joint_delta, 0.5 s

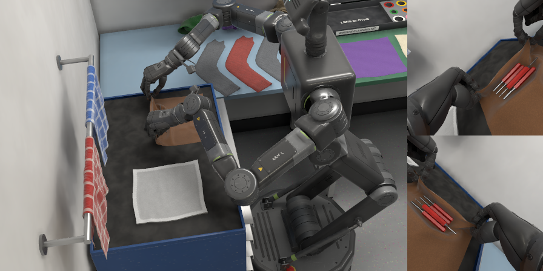R joints 77 55 -74 115 42 -59 54, 545 -183 1007, 30 8 -95, 92 24 31, 0, tips 16 43 122, 23 54 125, 6 53 124, -10 43 56, -22 42 51. L joints 70 26 -66 108 28 -79 58, 547 18 1006, 30 -8 -95, -92 25 -31, 0, tips 16 -39 123, 25 -49 125, 5 -48 124, -10 -43 56, -22 -42 51. Torso joints 294. Base. Camera 474 1300 2286, -5 -70 -72, -99 13 -6

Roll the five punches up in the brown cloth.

R467531514556413521556501t501514494i498492497m500493497r500500500l500500500 L477518495558425505535500t501483493i496509496m501506497r500500500l500500500 B500500500
